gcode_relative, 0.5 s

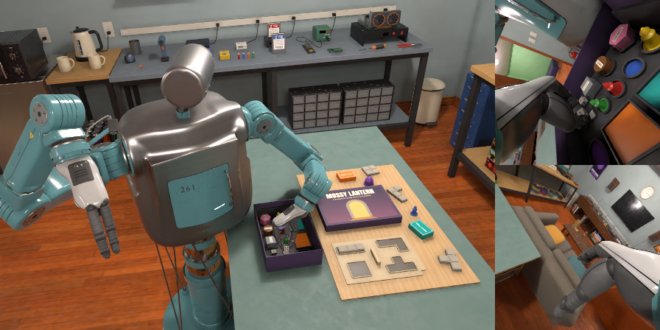R 489 -287 474, 0 0 -100, 100 0 0, 96, tips 15 -12 123, 21 106 124, 4 106 125. L 317 195 38, 33 -16 -93, 31 95 -5, 3, tips 15 -33 124, 16 -58 125, 7 -44 65. Base. Camera 1099 -266 958, -76 34 -56, 44 89 -6

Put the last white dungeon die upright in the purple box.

T2 G91 G1 X0.7 Y1.7 Z13.0 A-6.6 B11.8 C-3.4 S0.0
T2 M100 (middle) 0.1 -1.1 -1.5
